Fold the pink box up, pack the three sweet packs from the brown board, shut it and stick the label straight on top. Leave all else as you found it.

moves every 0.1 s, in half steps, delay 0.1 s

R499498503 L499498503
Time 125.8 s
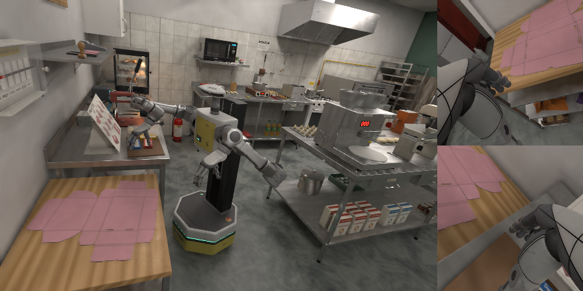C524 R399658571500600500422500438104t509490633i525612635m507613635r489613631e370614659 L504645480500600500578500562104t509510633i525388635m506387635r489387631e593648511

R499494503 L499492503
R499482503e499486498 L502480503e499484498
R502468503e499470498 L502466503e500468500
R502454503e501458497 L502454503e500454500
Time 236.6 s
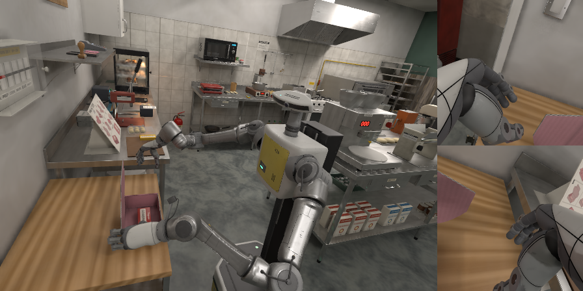C524 R426652514500600500405500532074t511506634i525596636m506596635r489597631e482637582 L438651395437557554571514569035t514475634i525424635m507424635r488424632e569661371

R472494610500522500500e515422595
R474494609500524500500e520420589
R474494609500524500500e524442572
R473496607500522500500e524470553
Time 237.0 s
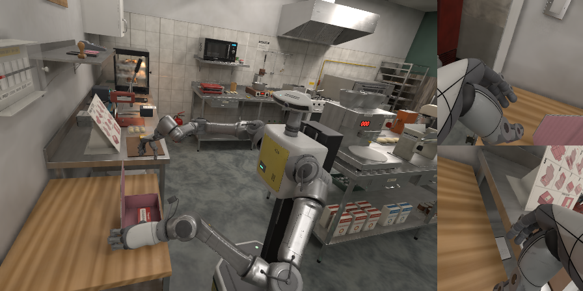C524 R421651535500600500411500546074t511506634i525596636m506596635r489597631e485624597 L438651395437557554571514569035t514475634i525424635m507424635r488424632e569661371

R473496607500522500500
R474496609500524500500
R473496607501522502500
R474496606501522502500
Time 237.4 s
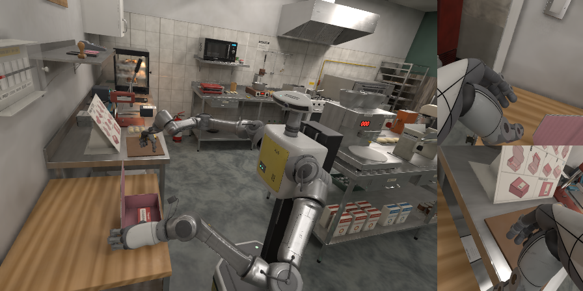C524 R415651558501600500420501560074t511506634i525596636m506596635r489597631e491619609 L438651395438557554571514569035t514475634i525424635m507424635r488424632e569661371

R474496606501524502500
R474496609501524502500e517484523
R473496607501522502500e514482519
R474494606501522502500
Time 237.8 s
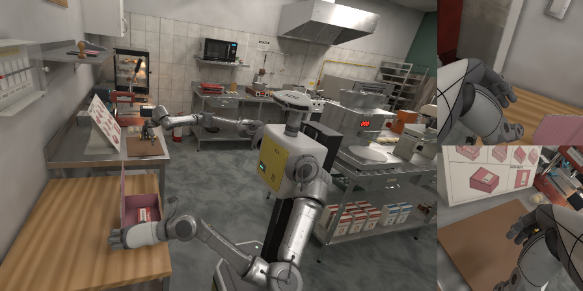C524 R408650581500600500431500573074t511506634i525596636m506596635r489597631e496616616 L438651395437557554571514569035t514475634i525424635m507424635r488424632e569661371

R474496606501522502500
R474496606501524502500
R473496604503524501500
R473494604503522501500
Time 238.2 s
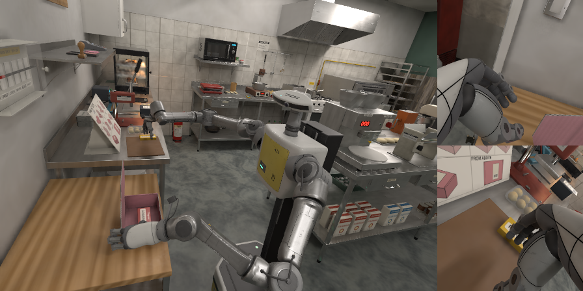C524 R402650604500600499445501583074t511506634i525596636m506596635r489597631e499614619 L438651395437557554571514569035t514475634i525424635m507424635r488424632e569661371

R473496604501522502500e485494484
R473494604501522502500e476498473
R479494584504518502500
R491496541504510502500
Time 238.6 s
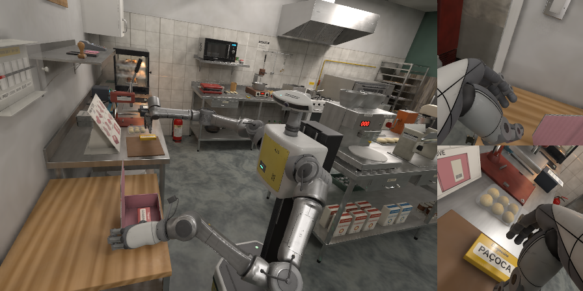C524 R396649627501600499459502591074t511506634i525596636m506596635r489597631e496612616 L438651395437557553571514569035t514475634i525424635m507424635r488424632e569661371

R500498507
hold
hold
hold
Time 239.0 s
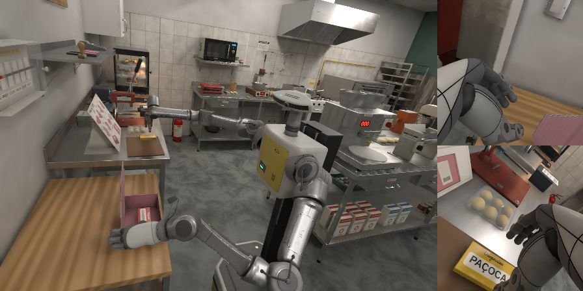C524 R395649630500600500461500592074t511506634i525596636m506596635r489597631e495613614 L438651395437557554571514569035t514475634i525424635m507424635r488424632e569661371

hold
R502498496
R503496493
hold
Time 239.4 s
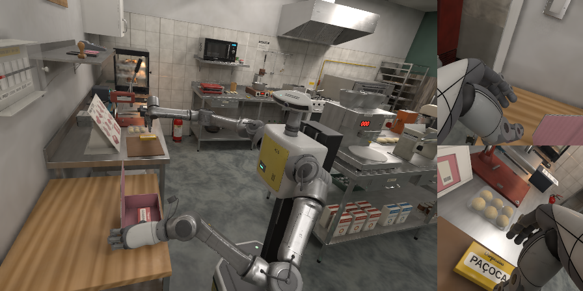C524 R395650630500600500461500592074t511506634i525596636m506596635r489597631e495613614 L438651395438557554571514569035t514475634i525424635m507424635r488424632e569661371

hold
R503504498
R503542501
R501580502
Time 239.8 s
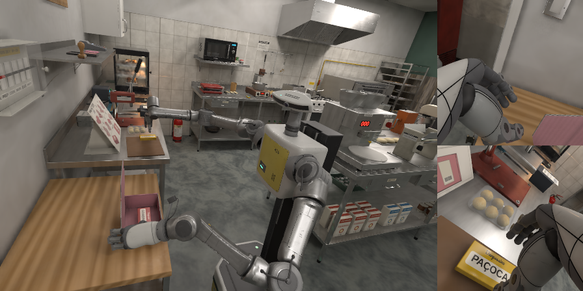C524 R395651629500600500461500592074t511506634i525596636m506596635r489597631e494613614 L438651395437557554571514569035t514475634i525424635m507424635r488424632e569661371

R501582502
R503556498
R505524497
R503504498
